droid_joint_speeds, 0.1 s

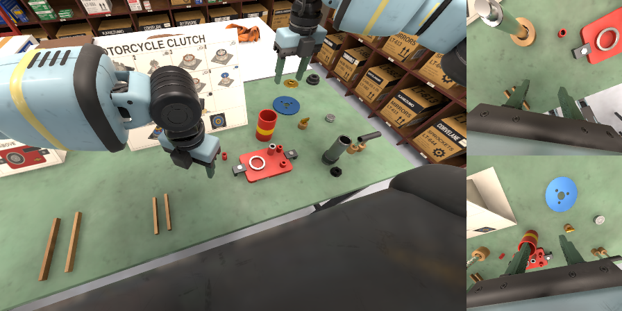R joints 132 43 -95 76 -82 94 -144, 604 -317 187, -1 0 -100, -5 -100 0, 58. L joints 130 14 -100 106 95 -80 52, 428 -1 107, 1 0 -100, -64 -77 -1, 58. Torso joints 341. Base. Camera 203 -21 479, 53 -17 -83, -30 -95 0

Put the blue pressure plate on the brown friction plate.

[-0.03, -0.01, -0.01, -0.04, -0.02, -0.03, 0.05, 0.11, -0.01, -0.05, 0.01, -0.06, 0.00, -0.01, -0.10, 0.73, 0.000, 0.000, 0.000, 0.00]
